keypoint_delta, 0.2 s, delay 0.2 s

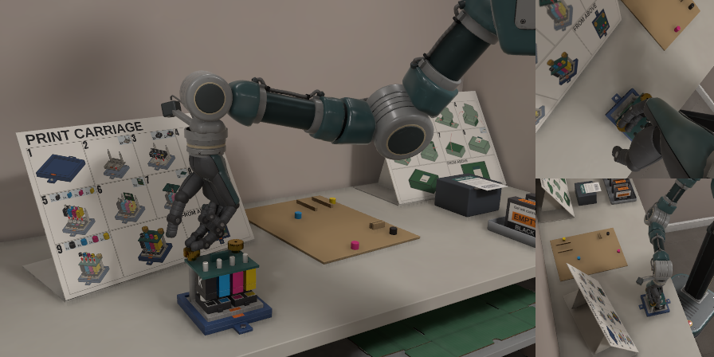R -127 316 818, -47 80 -38, 61 60 51, 31, tips 15 23 124, 24 69 126, 6 70 125, -10 40 66, -21 39 59. Base. Camera 445, 0 26 97, 100 -1 0

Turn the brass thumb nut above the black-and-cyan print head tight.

R508507489473494529492503519t500500500i501509501m500506502r500500500l500500499 B500500500
